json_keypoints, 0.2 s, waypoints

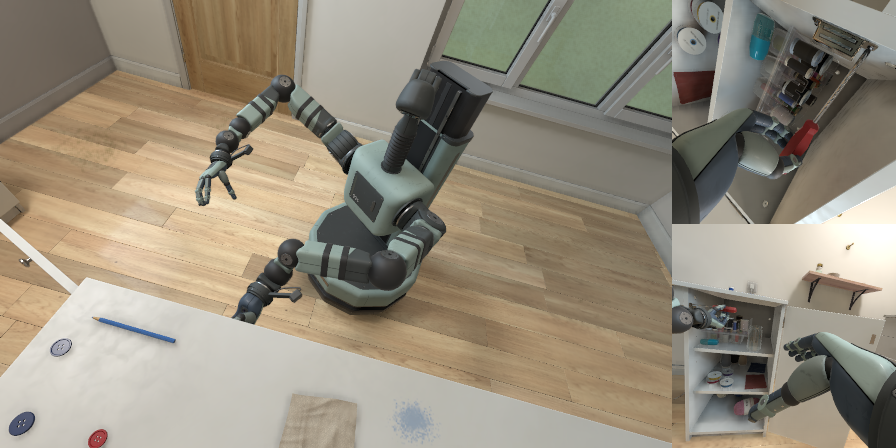R 549 -181 634, 11 79 -60, 88 20 43, 81, tips 13 -10 103, 18 89 104, 3 90 105, -11 90 102. L 702 217 686, 74 28 61, -52 -33 79, 17, tips 11 -23 104, 20 -53 105, 5 -53 105, -8 -32 49. Camera 716 444 1333, -46 -43 -78, -80 57 17
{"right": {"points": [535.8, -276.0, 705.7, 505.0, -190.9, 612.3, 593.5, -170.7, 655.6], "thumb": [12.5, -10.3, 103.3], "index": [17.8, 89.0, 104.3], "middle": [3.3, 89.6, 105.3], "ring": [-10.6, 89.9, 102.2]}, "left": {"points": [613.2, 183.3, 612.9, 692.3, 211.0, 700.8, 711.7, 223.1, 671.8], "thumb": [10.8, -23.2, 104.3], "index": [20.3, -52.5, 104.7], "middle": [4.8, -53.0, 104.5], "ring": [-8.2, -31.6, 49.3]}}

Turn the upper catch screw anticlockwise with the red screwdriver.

{"right": {"points": [535.8, -275.6, 706.1, 505.2, -190.5, 612.6, 593.6, -170.4, 656.0]}, "left": {"points": [631.9, 203.9, 585.4, 690.5, 211.6, 690.3, 706.0, 221.3, 678.7], "thumb": [15.8, -55.4, 89.0], "index": [17.7, -37.3, 98.7], "middle": [4.3, -37.2, 97.0], "ring": [-8.2, -31.5, 49.3]}}
